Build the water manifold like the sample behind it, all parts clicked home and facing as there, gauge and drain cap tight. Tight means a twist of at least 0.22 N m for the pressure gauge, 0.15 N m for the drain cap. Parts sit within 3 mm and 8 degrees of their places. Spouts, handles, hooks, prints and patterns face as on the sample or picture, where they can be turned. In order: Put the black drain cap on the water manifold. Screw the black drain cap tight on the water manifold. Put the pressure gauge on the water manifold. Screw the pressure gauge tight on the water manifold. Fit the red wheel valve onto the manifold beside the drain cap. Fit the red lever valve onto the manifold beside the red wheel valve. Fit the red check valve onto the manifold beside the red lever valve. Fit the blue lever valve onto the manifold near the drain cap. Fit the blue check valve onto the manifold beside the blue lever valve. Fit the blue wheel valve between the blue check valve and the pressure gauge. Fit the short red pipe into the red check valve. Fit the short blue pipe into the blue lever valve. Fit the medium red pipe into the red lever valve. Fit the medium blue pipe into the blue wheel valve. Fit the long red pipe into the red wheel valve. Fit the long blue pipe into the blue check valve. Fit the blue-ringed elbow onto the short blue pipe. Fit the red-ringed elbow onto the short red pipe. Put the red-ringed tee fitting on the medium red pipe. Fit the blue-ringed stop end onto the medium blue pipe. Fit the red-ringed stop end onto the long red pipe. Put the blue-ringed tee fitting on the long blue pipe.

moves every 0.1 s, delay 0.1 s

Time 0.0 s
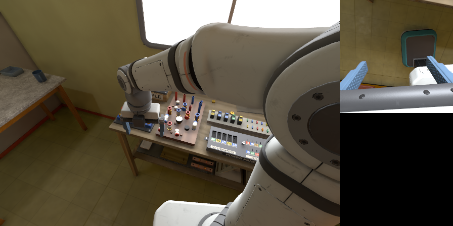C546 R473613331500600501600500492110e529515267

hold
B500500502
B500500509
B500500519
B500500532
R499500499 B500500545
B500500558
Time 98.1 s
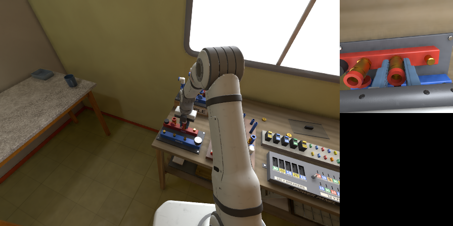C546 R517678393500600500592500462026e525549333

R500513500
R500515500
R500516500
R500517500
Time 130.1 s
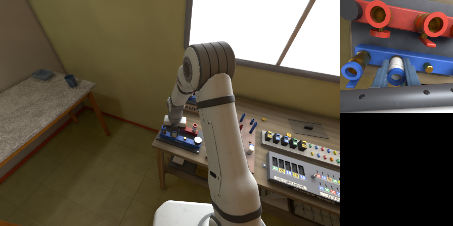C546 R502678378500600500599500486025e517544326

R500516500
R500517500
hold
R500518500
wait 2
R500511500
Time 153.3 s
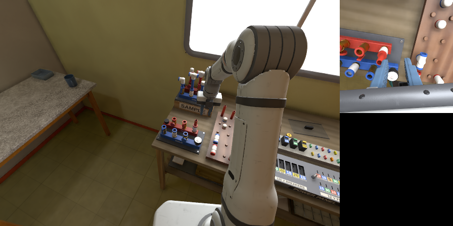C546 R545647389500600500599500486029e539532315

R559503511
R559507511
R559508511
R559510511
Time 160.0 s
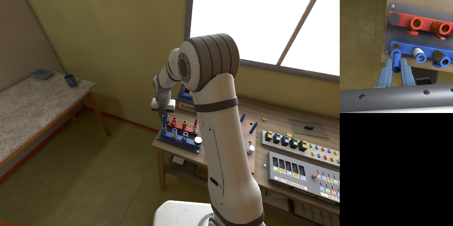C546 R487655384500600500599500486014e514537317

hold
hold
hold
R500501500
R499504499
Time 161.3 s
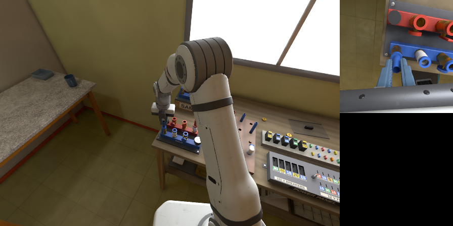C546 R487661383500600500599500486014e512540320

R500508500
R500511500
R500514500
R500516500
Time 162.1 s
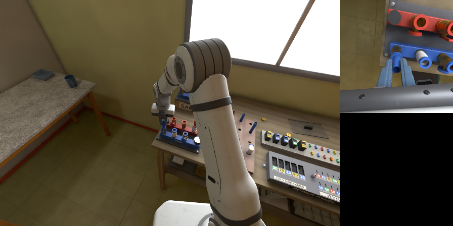C546 R487662384499600500599501486014e512540322

R500511500
R500504500
R500501500
R500498500
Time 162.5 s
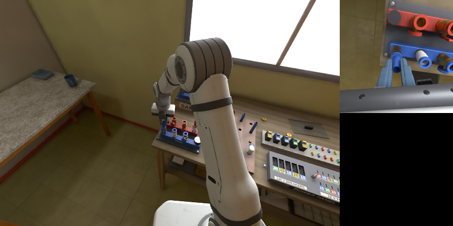C546 R487662383500600500599500486014e512540320

hold
hold
R500498500500500499510
hold
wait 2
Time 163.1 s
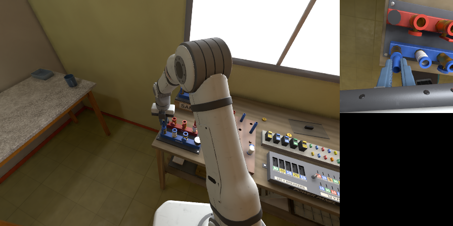C546 R487662383500600500599500486014e512540320

R500499500500500500500
R500500500
R500498500500500500505
R501489500
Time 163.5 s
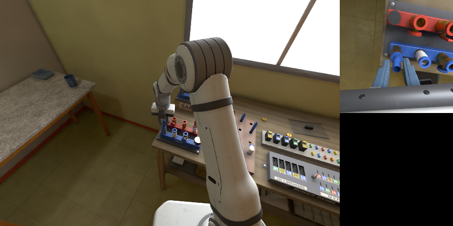C546 R487661383500600500599500486028e512540320

R504477501
R520470505
R537471510
R551480515
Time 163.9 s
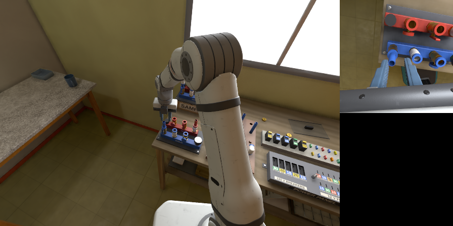C546 R492652385500600500599500486029e515536317

R556490517
R558499517
R559504517
R559507517
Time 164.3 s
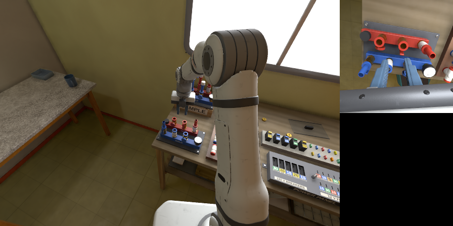C546 R515649392500600500599500486029e525535317

R559507517
R558508517
R558508517
R558508517
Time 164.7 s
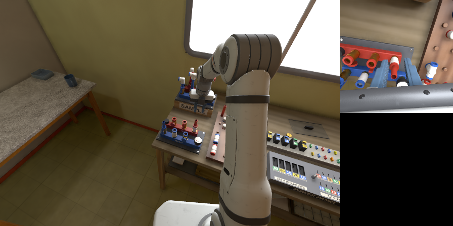C546 R538652399500600500599500486029e536538322

R558508517
R559508517
R559508517
R558508517
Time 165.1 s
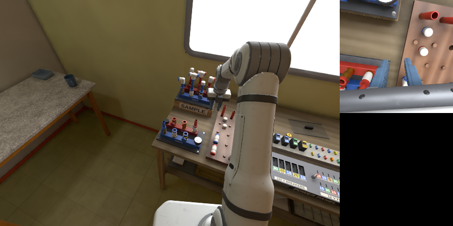C546 R562655406500600500599500486029e547544328

R558509517
R557511517
R554514516
R541518512501500500500
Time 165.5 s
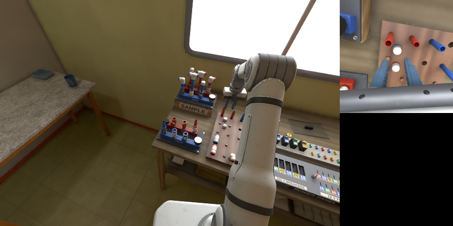C546 R585659412500600500599500486029e559554334

R526519508
R511513503
hold
R500500500
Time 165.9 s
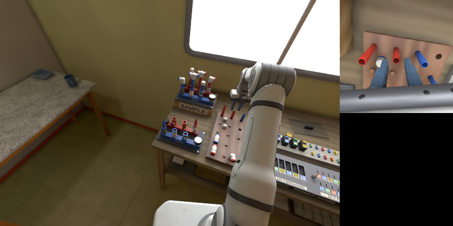C546 R595665415500600500599500486029e566563338

hold
hold
R499509500
R499517499
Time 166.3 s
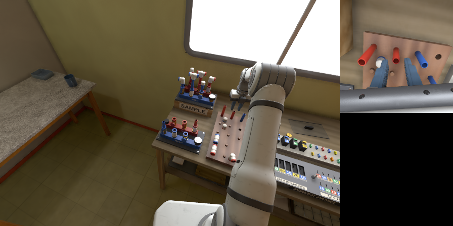C546 R595665415500600500599500486029e566563338

R499523499
R500520500
R500513500
hold
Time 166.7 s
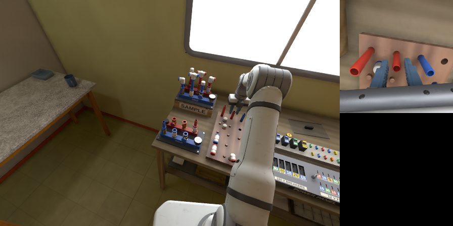C546 R594674415500600500599500486029e567566340

R500499500500500500500
R500499499500500500471
hold
hold
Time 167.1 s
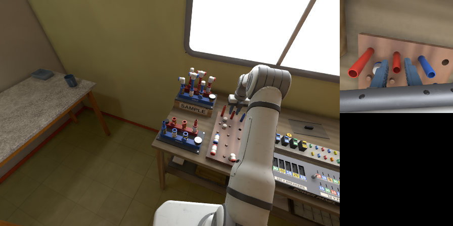C546 R594674415500600500599500486025e567567340

hold
hold
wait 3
R500492500
R499483500
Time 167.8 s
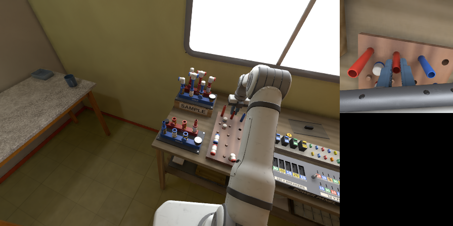C546 R595674415500600500599500486014e567567340

R494472498
R487467496
R473468492
R460473488
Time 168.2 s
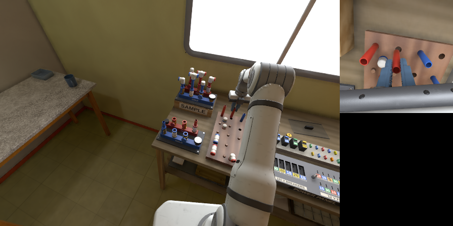C546 R592665415500600501599500486014e565561337

R451479485
R449483485
R448487485
R448488485
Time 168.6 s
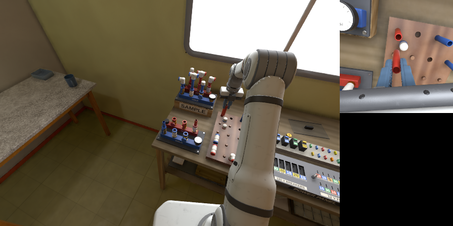C546 R575655409501600501599500486014e555549331

R447489485
R448489484
R448490485
R448490485
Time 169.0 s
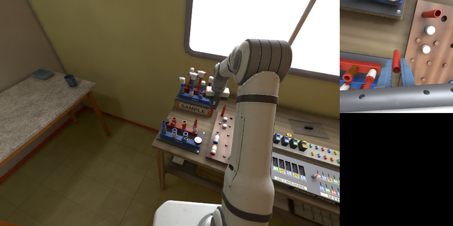C546 R553651403500600500599500486014e544541326

R447490485
R448490485
R448493485
R451498485
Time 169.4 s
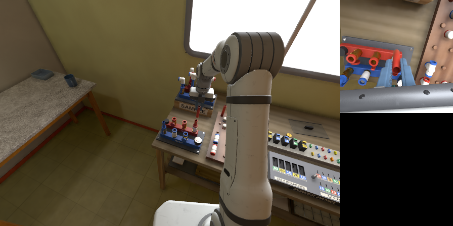C546 R532647397500600501599500486014e534536320

R464507489
R479513494
R492511498
hold
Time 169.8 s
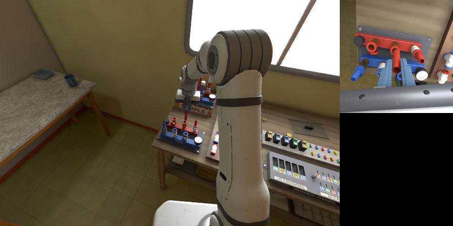C546 R517649393500600500599500486014e528535318

R500500500500500500500
hold
R500500500
R500501500
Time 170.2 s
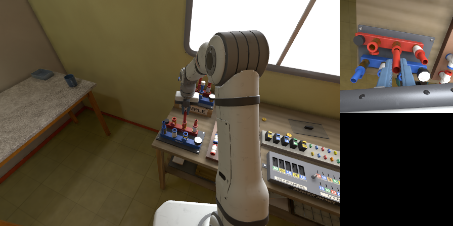C546 R516650393500600500599500486014e527536319

R500503499
R501506500
R501508500
R501508500
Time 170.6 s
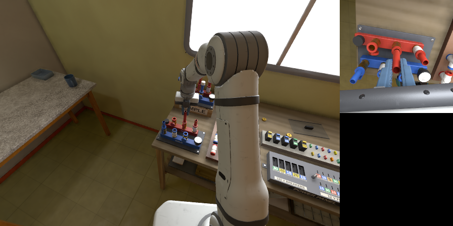C546 R516651393500600500599500486014e527536319

R500508500
R500508500
R500507500
R500507500
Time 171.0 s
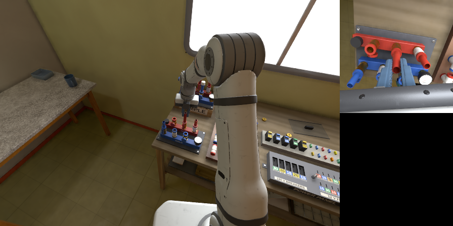C546 R517655393500600500599500486014e527537321

R500507500
R500508500
R500511500
R500514500
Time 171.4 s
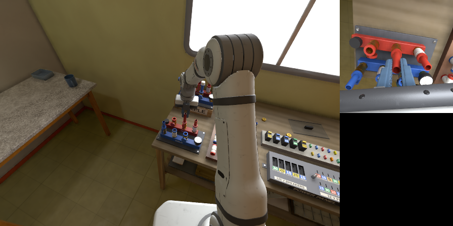C546 R517656393500600500599500486014e527538322

R500517500
R500518500
R500519500
hold
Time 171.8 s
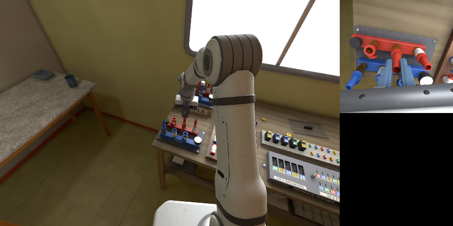C546 R516656394500600501599500486014e527538323

hold
R500511500
R500505500
R500501500
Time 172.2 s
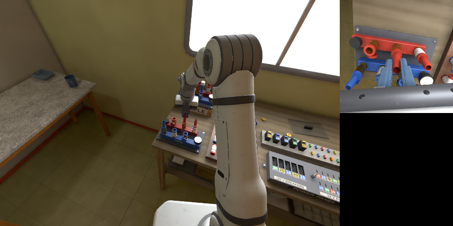C546 R516656394500600500599500486014e527538323

R500499500
R500498500
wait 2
R500498500500500500510
hold
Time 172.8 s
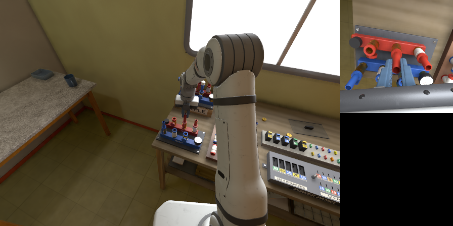C546 R517656392500600500599500486014e527538321

hold
hold
R500494500500500500505
R501483500
